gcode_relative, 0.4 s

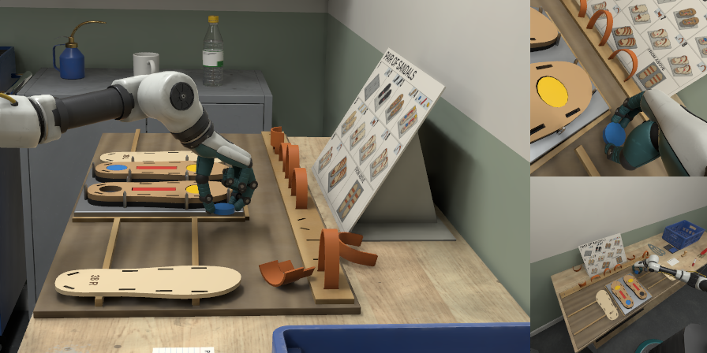R 464 -553 55, 0 -1 -100, 97 -24 0, 31, tips 15 24 124, 23 69 125, 6 69 124, -10 41 57, -21 41 52. Base. Camera -475 -1600 525, 67 68 -29, 72 -70 3

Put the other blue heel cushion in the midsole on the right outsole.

G91 G1 X-28.7 Y71.4 Z26.4 A0.0 B-0.2 C-8.9 S16.1
M100 (ring) -0.9 0.8 -0.6
M100 (little) -0.3 1.0 -1.0
